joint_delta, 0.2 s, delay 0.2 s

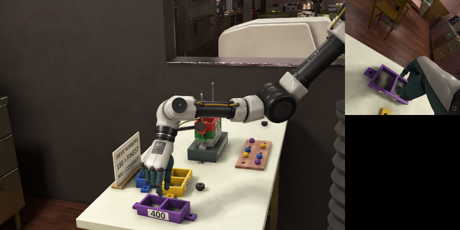R joints 36 17 63 43 -76 -52, 584 -303 836, 0 1 -100, 73 68 0, 14, tips 15 27 124, 15 67 125, 7 43 74, -10 41 66, -21 39 60. Torso joints 394. Base. Camera 921 629 1375, -36 -88 -31, -92 39 -5

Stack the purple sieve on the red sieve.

R505495478497517487501t500500500i500499500m500500500r500500500l501500499 B500500500
